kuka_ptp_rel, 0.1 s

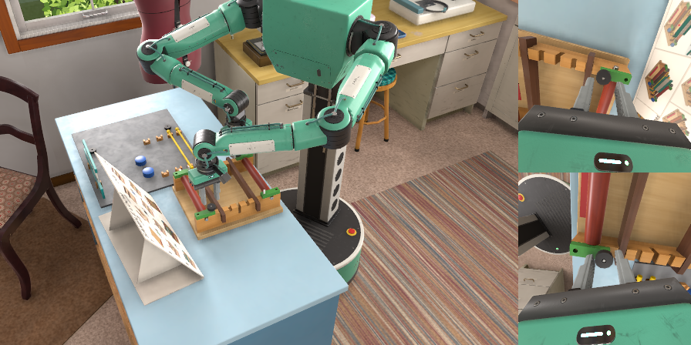R joints 71 35 -98 122 66 -82 13, 411 -97 112, 0 0 -100, 98 -22 0, 33. L joints 77 8 -88 63 78 -85 118, 687 -9 148, 0 1 -100, 88 -47 0, 34. Torso joints 781. Base. Camera 1602 760 1267, -64 -41 -65, -54 84 0

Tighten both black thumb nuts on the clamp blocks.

R: PTP_REL {A1 1.56, A2 -0.24, A3 -1.52, A4 0.04, A5 0.70, A6 1.12, A7 -11.29}
L: PTP_REL {A1 -0.07, A2 0.06, A3 0.16, A4 0.10, A5 -0.20, A6 0.07, A7 1.99}
SET_torso({t1 -1.3})
